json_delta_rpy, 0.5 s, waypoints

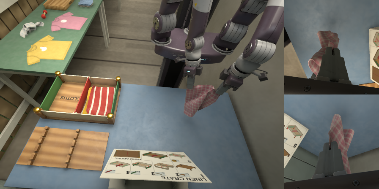R 343 0 1098, 34 24 -91, -84 50 -19, 2. L 406 108 1167, 0 0 -100, 95 -31 0, 2. Base. Camera 808 -234 1644, -56 -2 -83, -14 99 6

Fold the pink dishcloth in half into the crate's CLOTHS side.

{"right": {"position": {"x": -0.4, "y": -13.3, "z": 18.6}, "rotation": {"roll": -5.3, "pitch": 6.5, "yaw": -1.4}, "grip": 0.00}, "left": {"position": {"x": 4.2, "y": 1.4, "z": -4.9}, "rotation": {"roll": -0.2, "pitch": 0.1, "yaw": -3.9}, "grip": 0.00}, "base": {"forward": 0.0, "left": -0.2, "turn_left": 0.0}}
